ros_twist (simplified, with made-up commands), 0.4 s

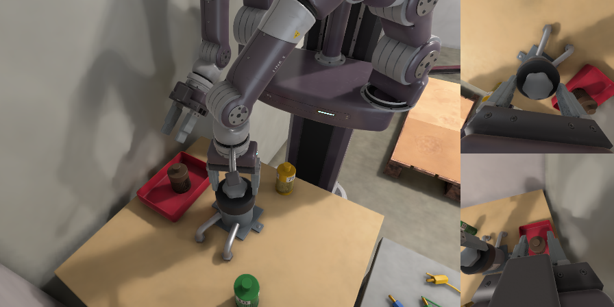R 411 -227 181, 78 -9 -62, -10 -99 2, 40. L 438 -31 129, -1 0 -100, 40 -92 0, 80. Base. Camera 758 195 625, -57 -42 -71, -54 84 -5

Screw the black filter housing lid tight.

right_twist: {linear: {x: 0.000, y: 0.000, z: 0.000}, angular: {x: 0.00, y: 0.00, z: 0.00}}
right_gripper: {position: 0.040}
left_twist: {linear: {x: -0.013, y: 0.041, z: 0.097}, angular: {x: 0.00, y: 0.00, z: 0.05}}
left_gripper: {position: 0.080}
cmd_vel: {linear: {x: 0.000, y: 0.000}, angular: {z: 0.000}}
